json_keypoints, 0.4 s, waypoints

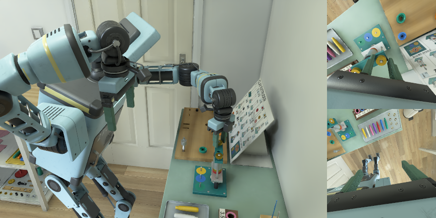R 328 -281 509, 0 0 -100, 0 -100 0, 110. L 569 80 191, 0 0 -100, 56 83 0, 37. Base. Camera 633 -846 904, -27 81 -52, 95 30 -2
{"right": {"points": [327.8, -281.3, 629.0, 327.8, -216.2, 509.1, 327.9, -346.2, 508.9]}, "left": {"points": [568.9, 79.9, 311.4, 584.6, 103.8, 191.4, 553.1, 56.8, 191.3]}, "base": [0.0, 0.0, 0.000]}

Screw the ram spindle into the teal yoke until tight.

{"right": {"points": [327.6, -281.4, 628.9, 327.6, -216.3, 509.0, 327.8, -346.3, 508.8]}, "left": {"points": [568.3, 80.0, 315.9, 585.8, 106.2, 196.0, 550.9, 54.9, 195.7]}, "base": [0.0, 0.1, 0.000]}
